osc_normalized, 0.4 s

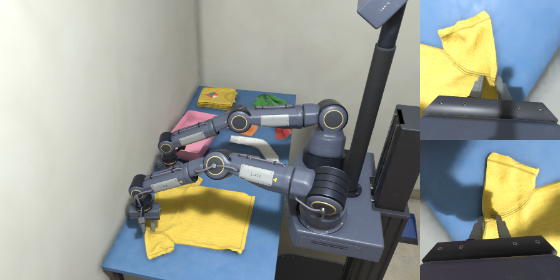R 679 -68 25, 0 -1 -100, -97 26 0, 28. L 680 195 23, 0 0 -100, 97 26 0, 28. Base. Camera 163 1032 1159, 23 -76 -60, -96 -27 -3

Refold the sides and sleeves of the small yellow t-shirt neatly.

[0.037, -0.003, 0.249, -0.001, 0.006, 0.055, 0.42, 0.036, 0.000, 0.259, -0.002, 0.002, -0.049, 0.41, 0.000, 0.000, 0.000]
